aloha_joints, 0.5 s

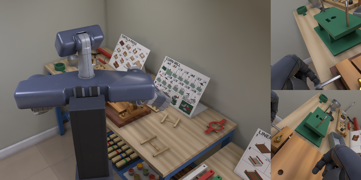R joints 42 56 -69 71 57 -59 -9, 615 -197 129, -1 1 -100, 88 48 0, 7, tips 15 31 124, 15 63 125, 7 44 74, -10 40 66, -21 39 60. L joints 12 52 -80 64 13 -64 98, 617 24 54, 14 -25 -96, -88 -48 0, 4, tips 15 -33 124, 15 -60 125, 7 -45 63, -10 -43 56, -22 -42 51. Torso joints 690. Base. Camera -960 -53 1172, 83 -13 -54, -14 -99 1
[0.209, 0.905, -1.394, 1.113, 0.235, -1.111, 1.703, 0.04, 0.015, -0.033, 0.124, 0.015, -0.060, 0.125, 0.007, -0.045, 0.063, -0.010, -0.043, 0.056, -0.022, -0.042, 0.051, 0.735, 0.971, -1.205, 1.247, 0.998, -1.032, -0.163, 0.08, 0.015, 0.031, 0.124, 0.015, 0.063, 0.125, 0.007, 0.044, 0.074, -0.010, 0.040, 0.066, -0.021, 0.039, 0.060, 0.690, 0.000, 0.000, 0.000]

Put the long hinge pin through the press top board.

[0.156, 0.921, -1.373, 1.064, 0.244, -1.103, 1.709, 0.00, 0.017, -0.046, 0.120, 0.017, -0.047, 0.121, 0.007, -0.045, 0.063, -0.010, -0.043, 0.056, -0.021, -0.041, 0.051, 0.736, 0.971, -1.205, 1.248, 0.998, -1.031, -0.163, 0.08, 0.015, 0.031, 0.124, 0.015, 0.063, 0.125, 0.007, 0.044, 0.074, -0.010, 0.040, 0.066, -0.021, 0.039, 0.060, 0.690, 0.000, 0.000, 0.000]
